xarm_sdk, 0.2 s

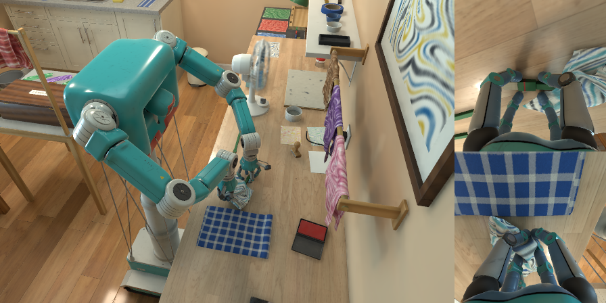R 391 -96 964, 0 0 -100, -71 70 0, 1, tips 0 -9 125, 10 0 126, 0 5 127, -8 0 127. L 453 71 922, 0 0 -100, 46 -89 0, 37, tips 0 25 123, 26 0 123, 0 -25 123, -26 0 123. Base. Camera 582 -909 2011, -16 71 -69, 98 22 -1
right.set_servo_cartesian([390.7, -95.5, 964.5, 180.0, 0.2, -134.4])
right.set_gripper_position(4)
right.move_thumb(0.0, -8.7, 125.5)
right.move_index(10.1, 0.0, 125.5)
right.move_middle(0.0, 5.3, 126.8)
right.move_ring(-7.7, 0.0, 127.4)
left.set_servo_cartesian([452.8, 70.7, 922.3, -179.8, 0.0, 27.2])
left.set_gripper_position(250)
left.move_thumb(0.0, 25.2, 123.2)
left.move_index(25.6, 0.0, 123.1)
left.move_middle(0.0, -25.2, 123.1)
left.move_ring(-25.6, 0.0, 123.1)
base.move(0.0, 0.0, 0.0)

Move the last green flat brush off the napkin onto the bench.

right.set_servo_cartesian([391.0, -95.6, 964.3, 179.9, 0.2, -134.4])
right.set_gripper_position(0)
right.move_thumb(0.0, 9.1, 115.5)
right.move_index(-11.9, 0.0, 111.2)
right.move_middle(0.0, -17.9, 112.4)
right.move_ring(17.7, 0.0, 112.6)
left.set_servo_cartesian([451.5, 68.2, 919.9, -179.8, 0.0, 27.2])
left.set_gripper_position(258)
left.move_thumb(0.0, 26.3, 123.5)
left.move_index(26.1, 0.0, 123.4)
left.move_middle(0.0, -25.6, 123.3)
left.move_ring(-26.2, 0.0, 123.3)
base.move(0.2, 0.0, 0.0)
